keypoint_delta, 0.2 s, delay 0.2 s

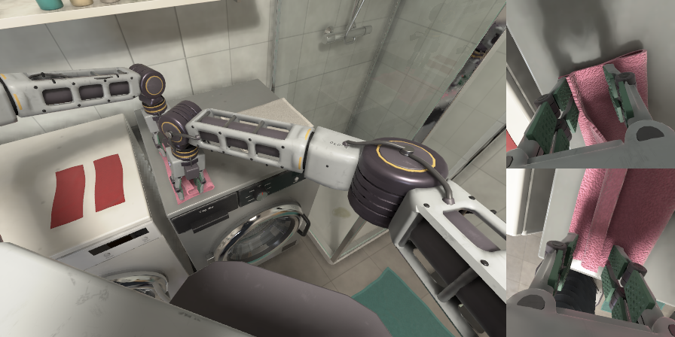R -184 532 400, -15 99 1, 86 13 50, 44. L -280 536 574, 1 100 0, 87 0 50, 45. Camera 1420, 0 75 66, 100 0 0

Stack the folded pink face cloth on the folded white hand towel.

R490491494480489489470502483 L476492487497501497505501501
